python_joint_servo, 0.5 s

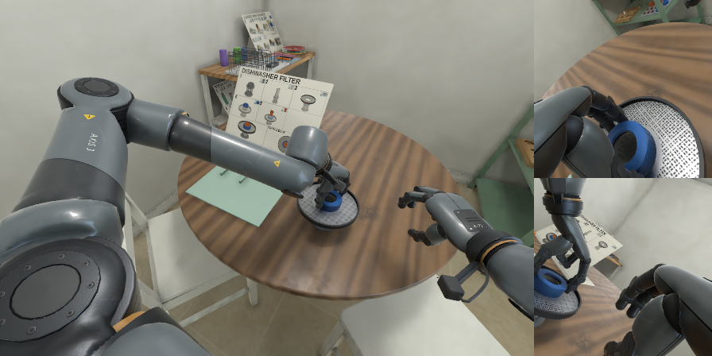R joints 59 81 -55 130 -143 32 -120, 528 -52 164, 46 31 -83, 68 48 55, 41, tips 17 18 123, 26 76 124, 6 76 124, -13 40 67. L joints 83 76 -92 126 53 -49 66, 563 126 97, 0 1 -100, -95 32 0, 59, tips 15 -9 124, 27 -85 125, 6 -84 124, -13 -42 58. Torso joints 528. Base. Head 32 41. Camera 120 45 529, 64 40 -66, 53 -85 0
right.servo_j([1.021, 1.414, -0.967, 2.262, -2.502, 0.552, -2.099])
right.gripper.move(0.041)
right.move_thumb(0.017, 0.018, 0.123)
right.move_index(0.026, 0.076, 0.124)
right.move_middle(0.006, 0.076, 0.124)
right.move_ring(-0.013, 0.040, 0.067)
left.servo_j([1.453, 1.329, -1.608, 2.204, 0.931, -0.859, 1.155])
left.gripper.move(0.059)
left.move_thumb(0.015, -0.009, 0.124)
left.move_index(0.027, -0.085, 0.125)
left.move_middle(0.006, -0.084, 0.124)
left.move_ring(-0.013, -0.042, 0.058)
torso.move(0.528)
base.move(0.000, 0.000, 0.000)
head.move(0.562, 0.716)

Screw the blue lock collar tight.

right.servo_j([1.028, 1.411, -0.971, 2.256, -2.493, 0.553, -2.105])
right.move_middle(0.006, 0.076, 0.125)
right.move_ring(-0.013, 0.040, 0.066)
left.servo_j([1.504, 1.314, -1.571, 1.999, 1.803, -0.653, -0.184])
left.gripper.move(0.044)
left.move_thumb(0.021, -0.045, 0.117)
left.move_index(0.026, -0.066, 0.123)
left.move_middle(0.006, -0.065, 0.121)
left.move_ring(-0.013, -0.042, 0.057)
torso.move(0.526)
base.move(0.000, 0.000, -0.001)
